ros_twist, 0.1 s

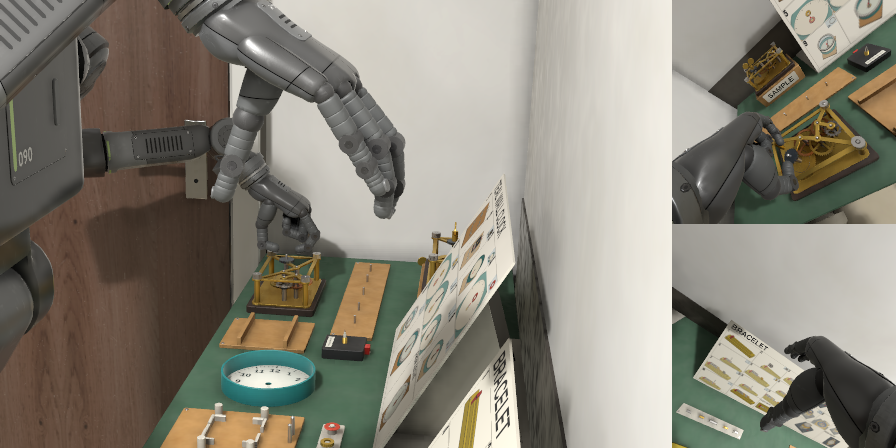R 428 -371 434, 0 0 -100, 100 0 0, 96, tips 15 -12 123, 21 106 124, 4 106 125, -13 107 122, -28 104 102. L 251 581 68, 4 -1 -100, -100 0 -4, 16, tips 18 -25 107, 18 -67 108, 7 -45 63, -10 -42 57, -22 -42 51. Base. Camera 540 -1077 621, -12 95 -28, 99 13 2

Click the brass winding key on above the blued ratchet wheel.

right_twist: {linear: {x: 0.000, y: 0.000, z: 0.000}, angular: {x: 0.00, y: 0.00, z: 0.00}}
right_gripper: {position: 0.096}
right_thumb: {thumb_x: 0.000, thumb_y: 0.000, thumb_z: 0.000}
right_index: {index_x: 0.000, index_y: 0.000, index_z: 0.000}
right_middle: {middle_x: 0.000, middle_y: 0.000, middle_z: 0.000}
right_ring: {ring_x: 0.000, ring_y: 0.000, ring_z: 0.000}
right_little: {little_x: 0.000, little_y: 0.000, little_z: 0.000}
left_twist: {linear: {x: -0.002, y: 0.001, z: 0.041}, angular: {x: -0.04, y: -0.01, z: 0.00}}
left_gripper: {position: 0.021}
left_thumb: {thumb_x: 0.000, thumb_y: 0.000, thumb_z: 0.000}
left_index: {index_x: 0.000, index_y: 0.000, index_z: 0.000}
left_middle: {middle_x: 0.000, middle_y: -0.003, middle_z: 0.012}
left_ring: {ring_x: 0.000, ring_y: 0.011, ring_z: 0.025}
left_little: {little_x: 0.000, little_y: 0.006, little_z: 0.011}
cmd_vel: {linear: {x: 0.000, y: 0.000}, angular: {z: 0.00}}
